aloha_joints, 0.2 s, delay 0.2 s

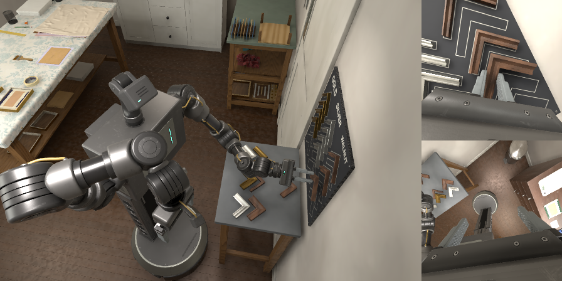R joints 163 25 -125 107 -77 61 158, 394 -234 1476, 0 0 -100, 0 -100 0, 110. L joints 25 22 -39 102 45 -25 -36, 690 273 1196, 97 15 18, 23 -67 -70, 24. Torso joints 900. Base. Camera 622 -438 2198, -31 53 -79, 87 49 -1
[0.440, 0.384, -0.686, 1.783, 0.786, -0.444, -0.624, 0.22, 2.847, 0.433, -2.186, 1.874, -1.348, 1.069, 2.759, 1.00, 0.900, 0.000, 0.000, 0.000]

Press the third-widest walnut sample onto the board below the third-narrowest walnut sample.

[0.453, 0.379, -0.684, 1.769, 0.778, -0.447, -0.618, 0.21, 2.845, 0.432, -2.188, 1.872, -1.348, 1.069, 2.757, 1.00, 0.900, 0.000, 0.000, 0.000]
